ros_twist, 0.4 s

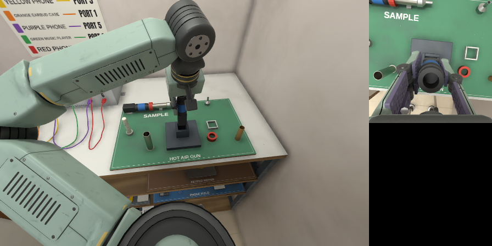R 598 -45 980, 33 3 -94, 9 -100 0, 31. Camera 235 -10 1300, 67 -8 -74, -12 -99 0

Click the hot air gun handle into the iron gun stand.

twist: {linear: {x: 0.001, y: 0.000, z: -0.031}, angular: {x: 0.00, y: -0.02, z: -0.02}}
gripper: {position: 0.002}
